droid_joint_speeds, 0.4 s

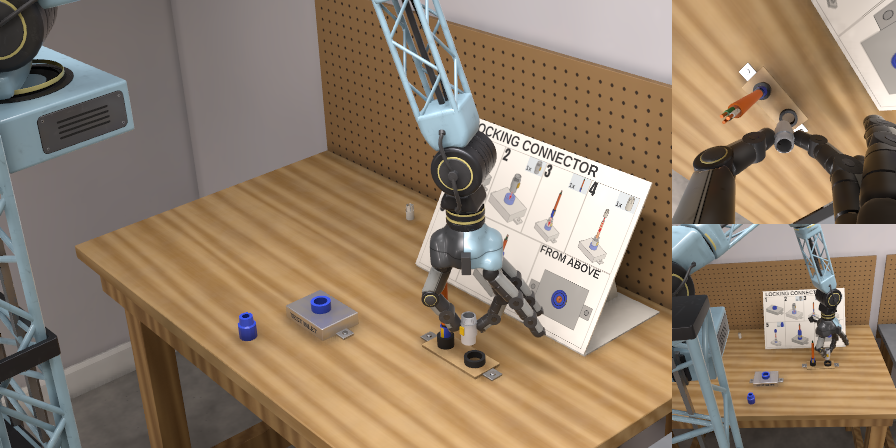R joints 38 66 -8 97 25 18 -18, 525 -455 90, 0 0 -100, 68 -73 0, 20, tips 0 -23 175, 30 108 170, 0 21 177, -30 108 170. Torso joints 851. Camera -577 -1513 1071, 55 69 -46, 75 -65 -8

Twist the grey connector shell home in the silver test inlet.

[-0.04, -0.37, 0.02, 0.48, -0.36, -0.10, -0.65, 0.96, 0.000, -0.002, 0.002, 0.000, -0.011, 0.006, 0.000, 0.003, 0.003, 0.000, -0.011, 0.006, 0.001]
